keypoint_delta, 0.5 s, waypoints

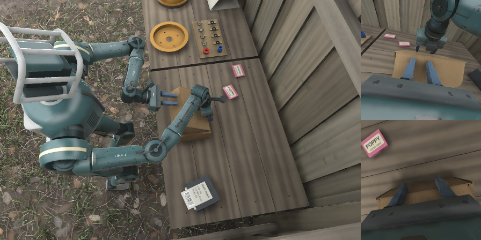R 143 1092 518, 29 96 5, 15 0 -99, 71. L -23 1001 534, 94 35 6, 6 1 -100, 28. Base. Camera 1171, 0 92 40, 100 0 0

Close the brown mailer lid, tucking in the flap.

R477508496548480502548479511 L514555505 B500500500
